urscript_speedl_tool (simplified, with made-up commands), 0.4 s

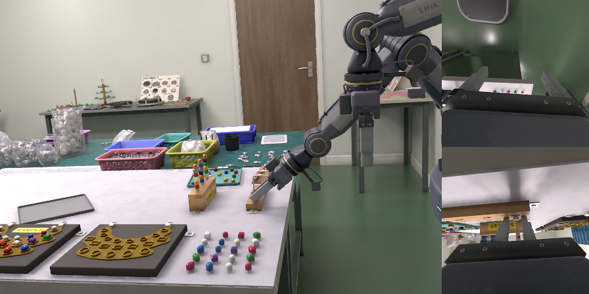R 64 406 1238, -75 64 15, -20 0 -98, 23. L 258 218 873, 0 100 0, -24 0 -97, 110. Base. Camera 1297, -2 21 98, 100 8 0

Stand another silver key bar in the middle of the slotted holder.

right: speedl(in_tool([-0.002, -0.001, -0.024, 0.00, 0.00, 0.00]), a=5)
right: rq_move(201)
left: speedl(in_tool([0.000, 0.000, 0.000, 0.00, 0.00, 0.00]), a=5)
left: rq_move(0)
set_base([0.000, 0.000, 0.000])
